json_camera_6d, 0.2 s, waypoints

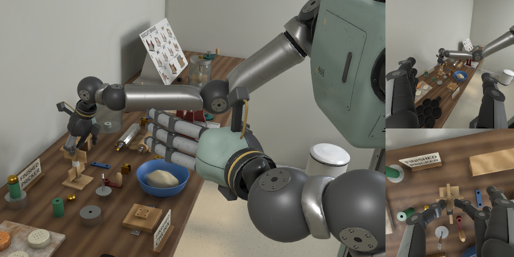R -371 65 1252, -36 74 56, 37 -44 82, 12, tips 0 -15 144, 23 78 145, 0 14 146, -23 77 145. L 10 0 617, -37 -34 86, 92 -2 39, 126, tips 0 76 145, 23 -74 147, 0 -74 147, -23 -74 147. Base. Camera 792, 6 -88 -47
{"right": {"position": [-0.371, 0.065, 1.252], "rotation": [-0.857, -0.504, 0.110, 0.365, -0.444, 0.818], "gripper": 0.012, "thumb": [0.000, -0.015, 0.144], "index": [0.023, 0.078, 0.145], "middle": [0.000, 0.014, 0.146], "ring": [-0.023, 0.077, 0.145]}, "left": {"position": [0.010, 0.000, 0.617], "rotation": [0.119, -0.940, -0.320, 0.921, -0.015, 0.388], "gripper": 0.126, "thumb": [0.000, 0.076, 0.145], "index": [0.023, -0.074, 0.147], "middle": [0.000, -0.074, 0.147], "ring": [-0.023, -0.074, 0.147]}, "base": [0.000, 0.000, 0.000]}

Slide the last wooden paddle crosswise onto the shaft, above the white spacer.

{"right": {"position": [-0.371, 0.065, 1.253], "rotation": [-0.857, -0.503, 0.110, 0.366, -0.444, 0.818], "gripper": 0.013, "thumb": [0.000, -0.016, 0.144], "index": [0.023, 0.078, 0.145], "middle": [0.000, 0.015, 0.146], "ring": [-0.023, 0.077, 0.146]}, "left": {"position": [0.009, -0.001, 0.617], "rotation": [0.120, -0.940, -0.319, 0.921, -0.014, 0.388], "gripper": 0.126, "thumb": [0.000, 0.076, 0.145], "index": [0.023, -0.074, 0.147], "middle": [0.000, -0.074, 0.147], "ring": [-0.023, -0.074, 0.147]}, "base": [0.000, 0.000, 0.000]}
